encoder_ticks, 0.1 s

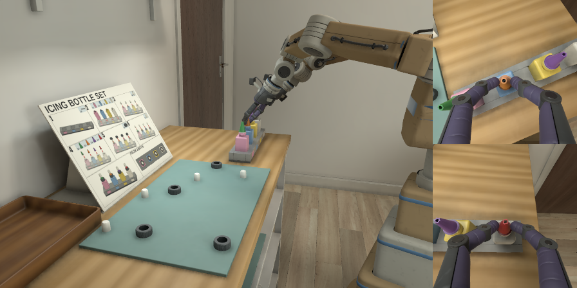R joints 98 -2 -120 47 -34 -3 -140, 680 -54 120, 67 24 -71, 34 -94 0, 16, tips 0 -17 146, 0 16 147. L joints 104 0 -115 60 -59 -8 -119, 618 112 121, 56 2 -83, -1 -100 -3, 15, tips 0 16 146, 0 -16 147. Torso joints 457. Base. Camera -27 1171 425, 57 -76 -30, -80 -60 0
3163,2024,685,2588,1658,2013,451,16,0,-17,146,0,16,147,3231,2043,744,2725,1372,1955,699,15,0,16,146,0,-16,147,457,0,0,2048

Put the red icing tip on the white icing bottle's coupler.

3190,2029,694,2604,1637,2023,457,39,0,-31,146,0,30,147,3248,2046,751,2730,1359,1965,699,39,0,30,146,0,-30,147,457,0,0,2048
